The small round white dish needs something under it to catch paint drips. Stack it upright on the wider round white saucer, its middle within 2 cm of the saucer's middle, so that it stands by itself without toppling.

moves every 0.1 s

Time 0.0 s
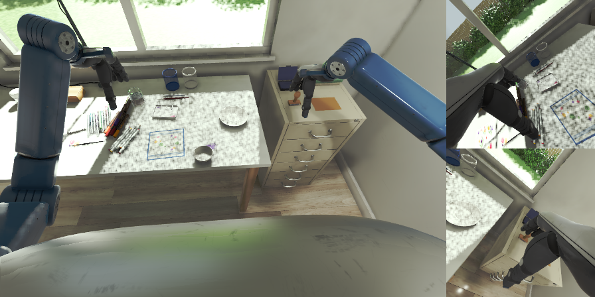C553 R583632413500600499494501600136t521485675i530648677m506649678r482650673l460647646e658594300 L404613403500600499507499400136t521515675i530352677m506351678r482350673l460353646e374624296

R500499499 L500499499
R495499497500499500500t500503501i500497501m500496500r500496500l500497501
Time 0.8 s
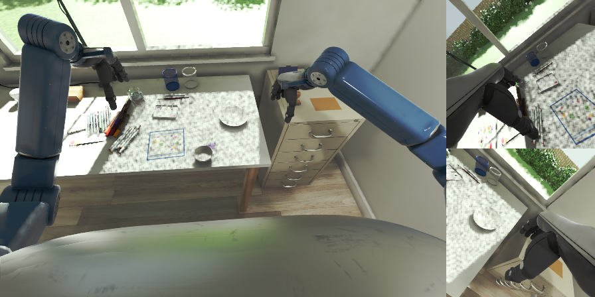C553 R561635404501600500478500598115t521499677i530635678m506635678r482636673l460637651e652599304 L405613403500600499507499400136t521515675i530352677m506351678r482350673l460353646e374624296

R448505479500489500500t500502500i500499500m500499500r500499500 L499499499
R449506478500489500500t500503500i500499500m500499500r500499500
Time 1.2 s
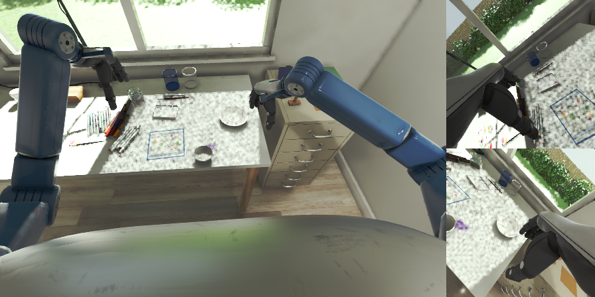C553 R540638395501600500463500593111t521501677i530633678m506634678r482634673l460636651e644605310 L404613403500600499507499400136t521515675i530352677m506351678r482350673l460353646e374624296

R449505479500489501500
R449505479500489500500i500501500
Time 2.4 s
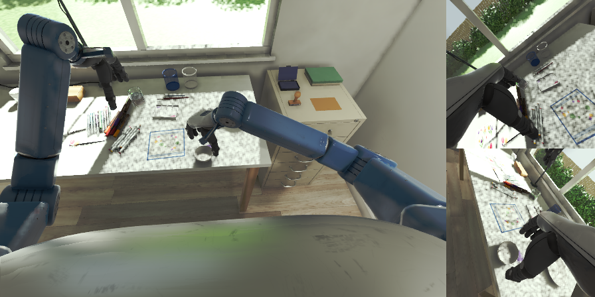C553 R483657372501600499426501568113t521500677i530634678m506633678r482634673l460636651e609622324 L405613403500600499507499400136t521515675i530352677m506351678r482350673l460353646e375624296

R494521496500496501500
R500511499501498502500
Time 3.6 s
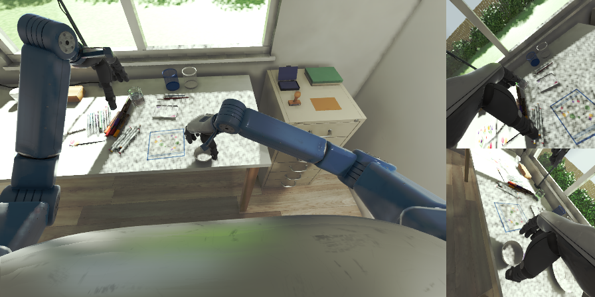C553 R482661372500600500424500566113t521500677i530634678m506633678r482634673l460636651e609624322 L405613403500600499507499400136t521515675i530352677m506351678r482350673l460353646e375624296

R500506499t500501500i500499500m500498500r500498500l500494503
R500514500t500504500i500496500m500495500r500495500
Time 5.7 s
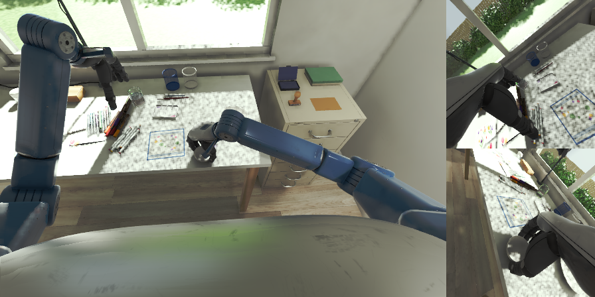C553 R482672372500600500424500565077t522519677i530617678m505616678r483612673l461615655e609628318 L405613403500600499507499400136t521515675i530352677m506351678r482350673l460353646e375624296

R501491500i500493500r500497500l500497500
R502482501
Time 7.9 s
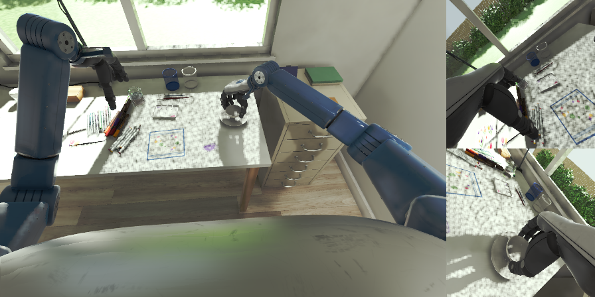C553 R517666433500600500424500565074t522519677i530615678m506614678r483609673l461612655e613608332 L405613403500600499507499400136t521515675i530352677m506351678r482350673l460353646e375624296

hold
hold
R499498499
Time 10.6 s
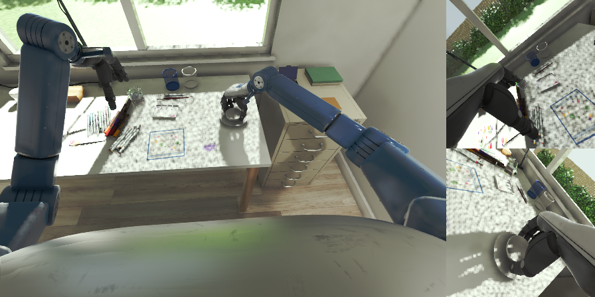C553 R518671433500600500424500565074t522519677i530615678m506614678r483609673l461612655e612611331 L405613403500600499507499400136t521515675i530352677m506351678r482350673l460353646e375624296

Rt500499500i500501500m500501500
Rr500501500l500501500
R501498499t500499500i500501500m500501500r500502500l500502500
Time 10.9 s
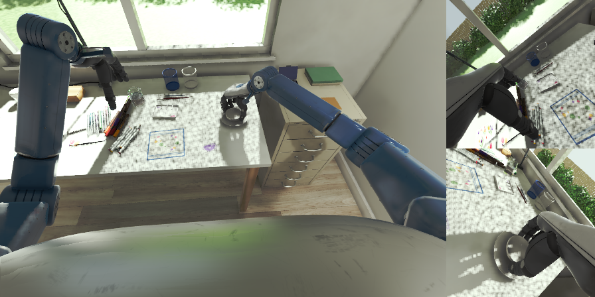C553 R517671433500600500424500565077t522517677i530616678m506615678r483609673l461612655e612611331 L405613403500600499507499400136t521515675i530352677m506351678r482350673l460353646e375624296

R501497499t500499500i500501500m500501500
R501493499t500496500i500504500m500504500r500504500l500504500
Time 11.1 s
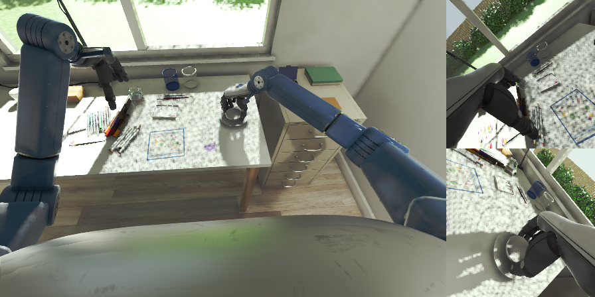C553 R518671433500600500424500565079t522516677i530617678m506616678r483611673l461613655e612610331 L405613403500600499507499400136t521515675i530352677m506351678r482350673l460353646e375624296

R500488498t500492500i500507500m500507500r500510500l501506500
R501480498t500490500i500509500m500509500r500515500l500514499
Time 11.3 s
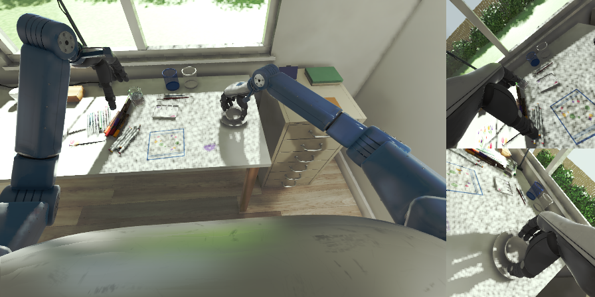C553 R517668432500600500424500566089t522511677i530622678m506621678r483618673l462619655e613610331 L405613403500600499507499400136t521515675i530352677m506351678r482350673l460353646e375624296

R501472498i500507500m500508500r500513500l500513499
R502462494
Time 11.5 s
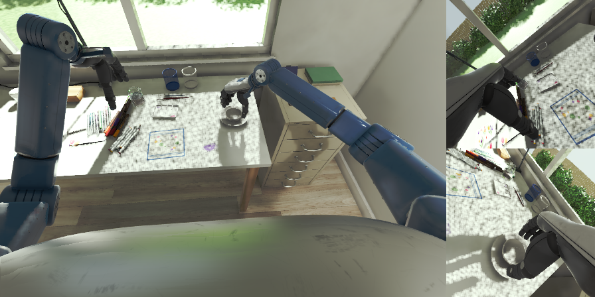C553 R518662432500600500424500566098t522506677i530627678m506626678r482626673l461629654e614608332 L405613403500600499507499400136t521515675i530352677m506351678r482350673l460353646e375624296

R503457487500500500500
R506457478
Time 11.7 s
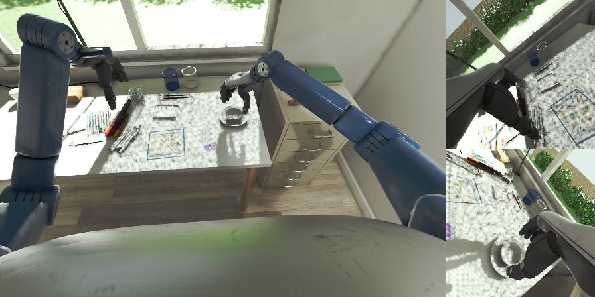C553 R518653429500600501425499566100t522506677i530627678m506627678r482628673l461630654e616606332 L405613403500600499507499400136t521515675i530352677m506351678r482350673l460353646e375624296

R508462471
R509470469
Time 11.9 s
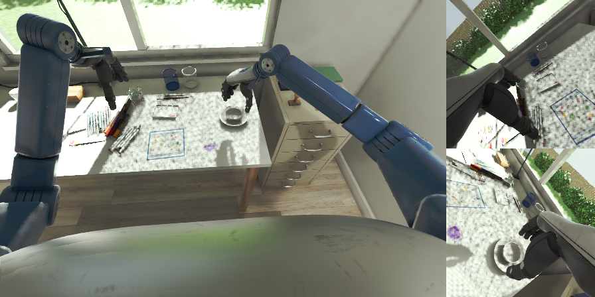C553 R520645423500600502425499566100t522506677i530627678m506627678r482628673l461630654e621604330 L405613403500600499507499400136t521515675i530352677m506351678r482350673l460353646e375624296

R508478472
R505486479
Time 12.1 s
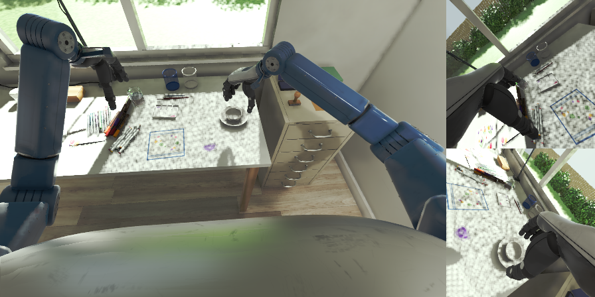C553 R521641418500600502425499566100t522506677i530627678m506627678r482628673l461630654e625603329 L404613403500600499507499400136t521515675i530352677m506351678r482350673l460353646e374624296

R504491486
hold
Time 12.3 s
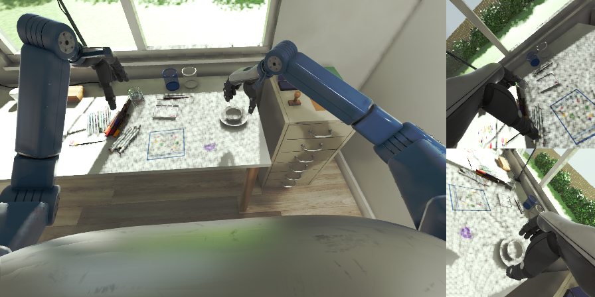C553 R522640416500600501425499566100t522506677i530627678m506627678r482628673l461630654e627602327 L404613403500600499507499400136t521515675i530352677m506351678r482350673l460353646e375624296

R501498497
hold
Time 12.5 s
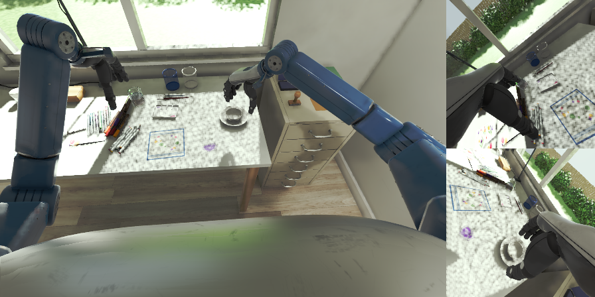C553 R522640416500600500425500566100t522506677i530627678m506627678r482628673l461630654e627602327 L405613403500600499507499400136t521515675i530352677m506351678r482350673l460353646e375624296

hold
hold
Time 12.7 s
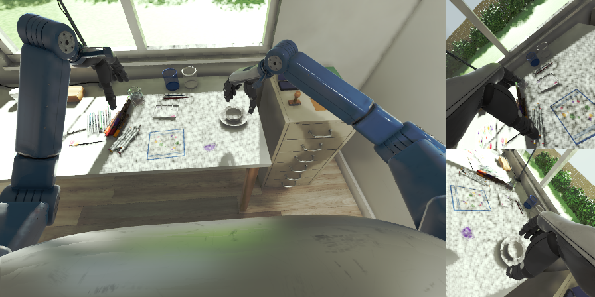C553 R522640416500600500425500566100t522506677i530627678m506627678r482628673l461630654e627602327 L405613403500600499507499400136t521515675i530352677m506351678r482350673l460353646e375624296

hold
hold
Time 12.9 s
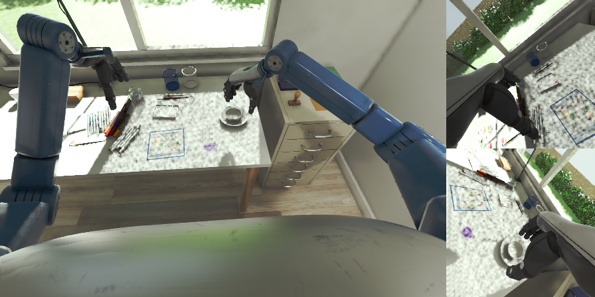C553 R522640416500600500425500566100t522506677i530627678m506627678r482628673l461630654e627602328 L405613403500600499507499400136t521515675i530352677m506351678r482350673l460353646e375624296

hold
hold
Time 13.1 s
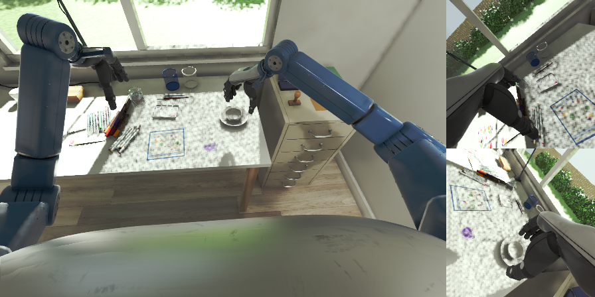C553 R522640416500600500425500566100t522506677i530627678m506627678r482628673l461630654e627602328 L405613403500600499507499400136t521515675i530352677m506351678r482350673l460353646e375624296

hold
hold
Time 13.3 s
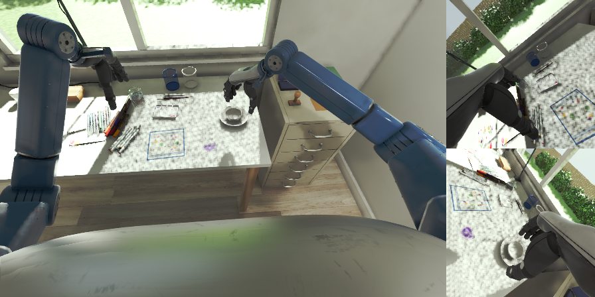C553 R522640416500600500425500566100t522506677i530627678m506627678r482628673l461630654e627602327 L405613403500600499507499400136t521515675i530352677m506351678r482350673l460353646e375624296

done
